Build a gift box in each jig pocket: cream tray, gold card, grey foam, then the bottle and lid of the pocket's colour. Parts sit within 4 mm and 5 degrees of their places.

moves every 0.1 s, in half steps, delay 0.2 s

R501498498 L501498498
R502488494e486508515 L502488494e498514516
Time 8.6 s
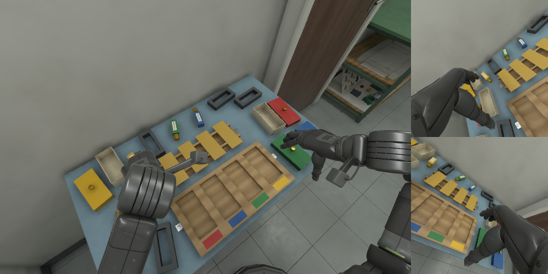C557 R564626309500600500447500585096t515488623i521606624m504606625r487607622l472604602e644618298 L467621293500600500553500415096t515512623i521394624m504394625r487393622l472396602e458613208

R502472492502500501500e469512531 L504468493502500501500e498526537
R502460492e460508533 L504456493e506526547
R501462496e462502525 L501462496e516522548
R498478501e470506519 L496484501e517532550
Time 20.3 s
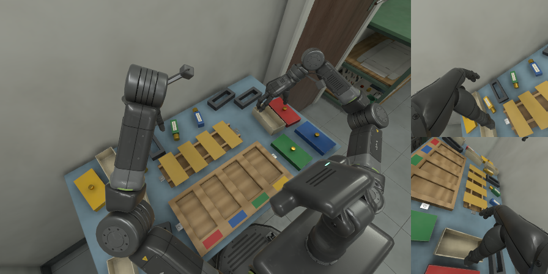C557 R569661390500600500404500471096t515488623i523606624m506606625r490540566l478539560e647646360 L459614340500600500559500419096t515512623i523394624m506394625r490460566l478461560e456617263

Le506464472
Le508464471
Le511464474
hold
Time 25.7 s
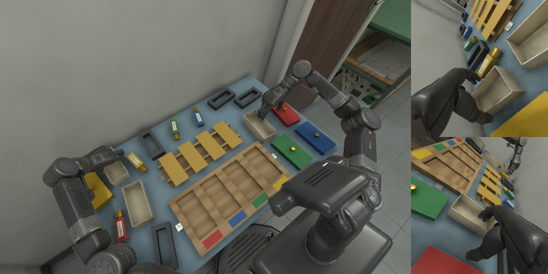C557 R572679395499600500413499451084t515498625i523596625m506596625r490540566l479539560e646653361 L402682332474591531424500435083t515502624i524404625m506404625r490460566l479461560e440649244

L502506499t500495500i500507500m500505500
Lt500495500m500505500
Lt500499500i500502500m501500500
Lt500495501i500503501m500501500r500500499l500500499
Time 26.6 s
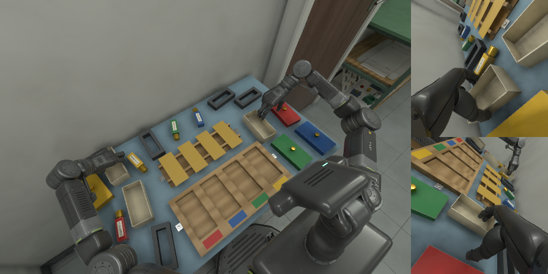C557 R572679395499600500413499451084t515498625i523596625m506596625r490540566l479539560e646653361 L402684332474591532423500436069t515495625i524412625m506411626r490460563l479461557e440651244

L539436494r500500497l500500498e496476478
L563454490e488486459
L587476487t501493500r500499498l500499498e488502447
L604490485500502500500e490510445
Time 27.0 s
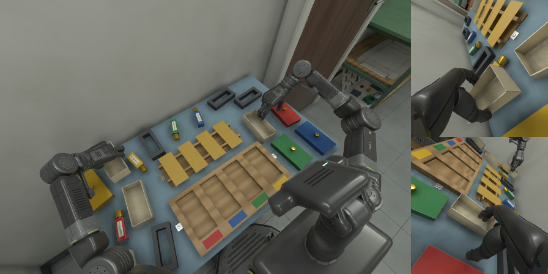C557 R572679395499600500413499451084t515498625i523596625m506596625r490540566l479539560e646653361 L408672332474591532423500436069t515495624i524412625m506411626r490460560l479461554e440646242

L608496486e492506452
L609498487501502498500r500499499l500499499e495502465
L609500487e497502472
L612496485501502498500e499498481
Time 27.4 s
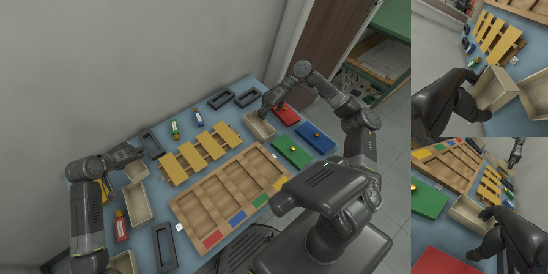C557 R572679395499600500413499451084t515498625i523596625m506596625r490540566l479539560e646653361 L429671329473591532423499436068t515495624i524412625m506411626r490459559l478460553e438646230

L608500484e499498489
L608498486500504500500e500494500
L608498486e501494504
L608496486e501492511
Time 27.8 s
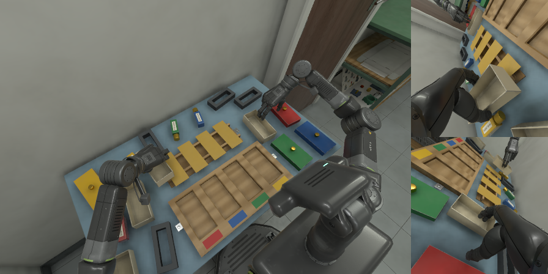C557 R572679395499600500413499451084t515498625i523596625m506596625r490540566l479539560e645653361 L453671327474591532422500437068t515495624i524412625m506411626r490459558l478459552e437646225

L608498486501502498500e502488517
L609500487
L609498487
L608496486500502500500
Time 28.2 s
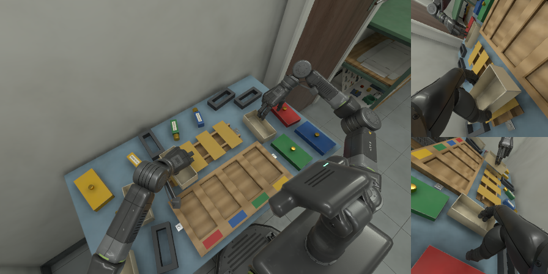C557 R572679395499600500413499451084t515498625i523596625m506596625r490540566l479539560e645653361 L476671325475591532421500439068t515495624i524412625m506411626r490459558l478459552e438644226

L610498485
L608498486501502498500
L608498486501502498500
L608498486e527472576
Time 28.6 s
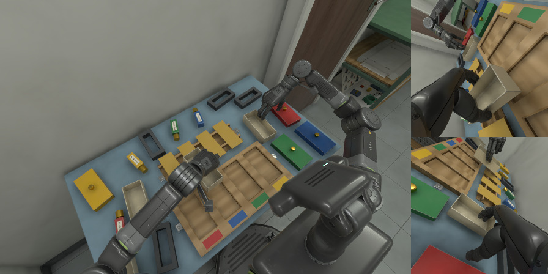C557 R572679395499600500413499451084t515498625i523596625m506596625r490540566l479539560e645653361 L499671322475591532420500439068t515495624i524412625m506411626r490459558l478459552e439641236

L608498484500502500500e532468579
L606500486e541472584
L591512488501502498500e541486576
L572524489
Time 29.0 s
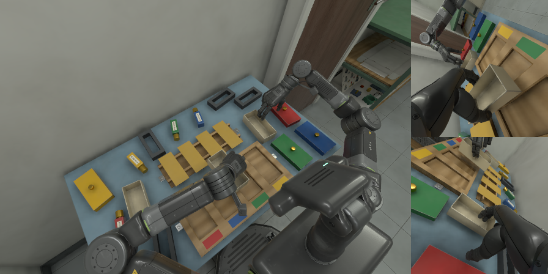C557 R572679395499600500413499451084t515498625i523596625m506596625r490540566l479539560e645653361 L522671320475591533420500441068t515495624i524412625m506411626r490459558l478459552e444635252

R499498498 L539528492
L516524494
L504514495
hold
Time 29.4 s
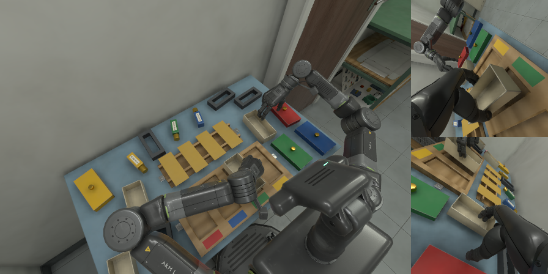C557 R572679395499600500413499451084t515498625i523596625m506596625r490540566l479539560e645654361 L535676319476591533419500441068t515495624i524412625m506411626r490459558l478459552e451634265

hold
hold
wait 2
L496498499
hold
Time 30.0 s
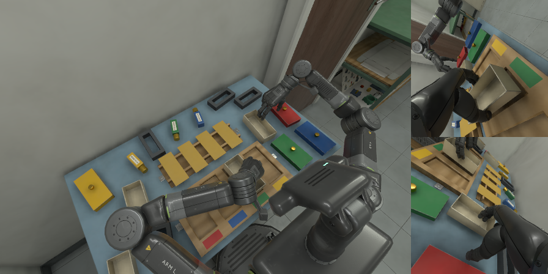C557 R572679395499600500413499451084t515498625i523596625m506596625r490540566l479539560e645653361 L535677319476591533419500441068t515495624i524412625m506411626r490459558l478459552e452635266

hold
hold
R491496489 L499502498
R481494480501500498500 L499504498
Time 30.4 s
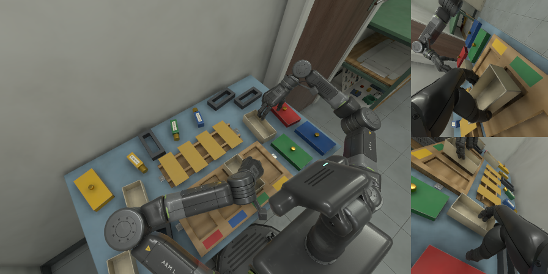C557 R572679395499600500413499451084t515498625i523596625m506596625r490540566l479539560e645654361 L535677319476591533419500441068t515495624i524412625m506411626r490459558l478459552e451635266

R465494468 L499508496499500502500
R453496458 L499510496
R452500456e488498505 L499514498
R459502462 L501516498
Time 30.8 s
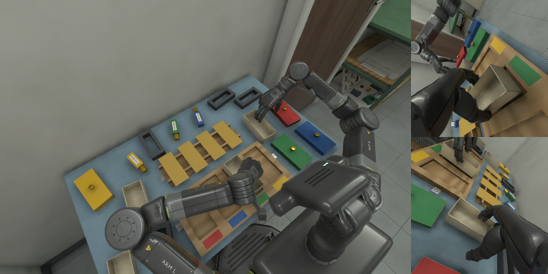C557 R567679390500600500413500451084t515497625i523596625m506596625r490540566l479539560e644654361 L534679319476591533419500441068t515495624i524412625m506411626r490459558l478459552e451636266

R475514477 L501516498
R491528489t500502500i500497500m500497500 L501512498t499493500i500504500r499499499
R497528495500500500500t500508500i500495500m500495500 L499506498
R501518498t500510500i500495500
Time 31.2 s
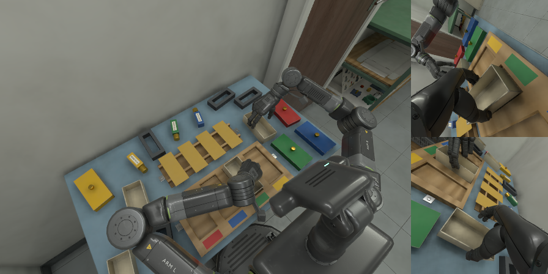C557 R560681384500600500413500451084t515498625i523596625m506596625r490540566l479539560e642654362 L534682319476591533419500441069t516495624i523412625m506412626r490459558l478459552e451638266

R501508498t500504500i500494500m500495500 L499504498
Rt500503500i500494500m501495500
R499498498t500501500i500499500m500499500
Rt500507500i500499500m500499500r500500498l500500498
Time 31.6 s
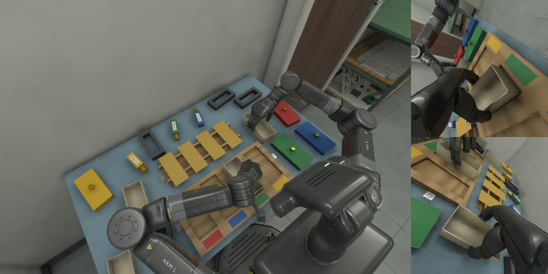C557 R560685384500600500413500451071t515505625i523590625m506590625r490540566l479539560e643656362 L535682319476591533419500441069t515496624i524412625m506412626r490458557l478459552e451638266

Rt500509500r500500497
Ri500497501m500497500r500500497l501500497 L501502498
Ri500495501m500496500r500500497 L503502497
Rm500495500r500500497l501501498
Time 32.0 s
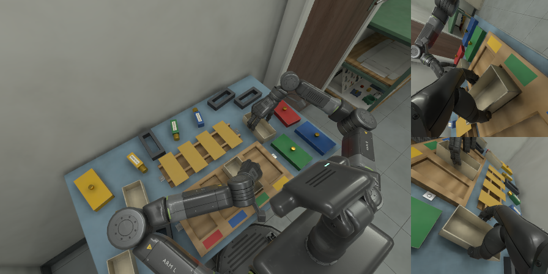C557 R560685384500600500413500451069t515506624i524590625m506591625r490540564l479539558e643656362 L535682319475591533419500441068t515496624i524412625m506412626r490458557l478459552e451638266

Ri500495500r500500497l500500498 L501504496
Rt501507500r500500497l500500498 L499504498t502492500m500501499
hold
Rt501508500r500501498l500501498
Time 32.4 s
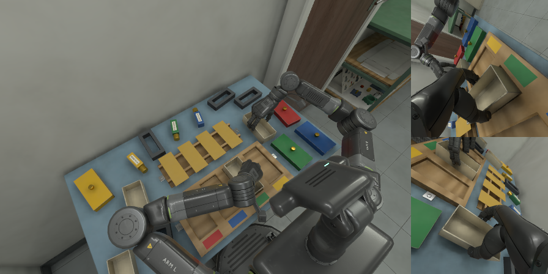C557 R560685384500600500413500451068t515506624i524589626m506590625r490540560l479540555e643656362 L535683319475591533419499441069t514496624i524412625m506412626r490458557l478459552e452638267

L499498498
hold
Rm500497500r499501499l500501499
Lt500495500i500504500m500502500
R499488496 Lt500498500i500501500m500501500
R500476492 Lt500501500i500499500m500499500
